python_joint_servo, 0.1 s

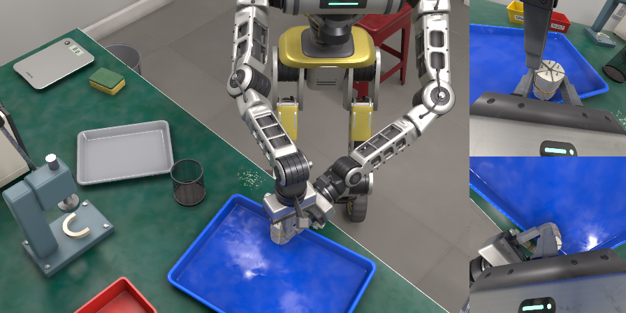R joints 72 6 -49 36 -132 96 -7, 608 -144 829, 0 0 -100, 48 -88 0, 0. L joints 58 4 -85 59 -134 6 15, 581 -156 795, 54 -77 -34, -82 -58 0, 50. Torso joints 349. Camera 1368 -216 1936, -66 -4 -75, -3 100 -3
right.servo_j([1.249, 0.101, -0.864, 0.634, -2.299, 1.669, -0.125])
right.gripper.move(0.000)
left.servo_j([1.009, 0.075, -1.482, 1.022, -2.336, 0.104, 0.269])
left.gripper.move(0.050)
torso.move(0.349)

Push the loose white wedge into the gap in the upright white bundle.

right.servo_j([1.234, 0.094, -0.868, 0.606, -2.298, 1.641, -0.137])
left.servo_j([1.015, 0.075, -1.488, 1.023, -2.331, 0.103, 0.269])
left.gripper.move(0.046)
torso.move(0.347)
